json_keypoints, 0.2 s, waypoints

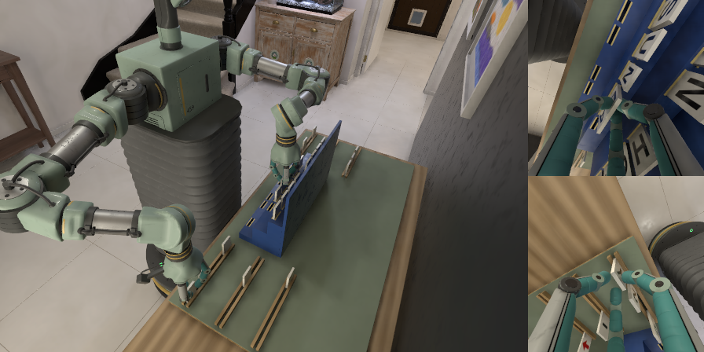R 388 -441 75, 6 0 -100, -49 87 -3, 20, tips 0 -18 147, 16 9 147, -16 9 147. L 449 -24 147, 6 3 -100, 52 85 6, 2, tips 0 7 146, 11 -7 146, -6 -3 145. Base. Camera 704 -700 804, -33 67 -67, 88 48 4
{"right": {"points": [381.3, -440.9, 194.9, 398.1, -458.6, 75.8, 378.2, -423.8, 74.5], "thumb": [0.0, -17.6, 146.7], "index": [15.6, 9.3, 146.8], "middle": [-16.0, 9.0, 146.9]}, "left": {"points": [441.6, -27.5, 266.4, 454.4, -14.7, 147.2, 443.1, -33.4, 146.0], "thumb": [0.0, 7.5, 145.6], "index": [11.1, -6.6, 146.5], "middle": [-5.9, -2.7, 145.5]}, "base": [0.0, 0.0, 0.000]}

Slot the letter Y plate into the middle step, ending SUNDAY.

{"right": {"points": [381.7, -441.1, 187.3, 398.1, -458.5, 68.0, 378.2, -423.7, 67.0], "thumb": [0.0, -17.5, 146.8], "index": [16.3, 8.9, 147.0], "middle": [-16.2, 8.9, 146.0]}, "left": {"points": [441.0, -27.5, 259.9, 455.3, -15.4, 141.0, 445.0, -32.5, 139.7], "thumb": [0.0, -4.4, 138.8], "index": [-7.9, 5.3, 134.5], "middle": [9.0, 2.6, 136.5]}, "base": [0.1, -0.1, 0.000]}
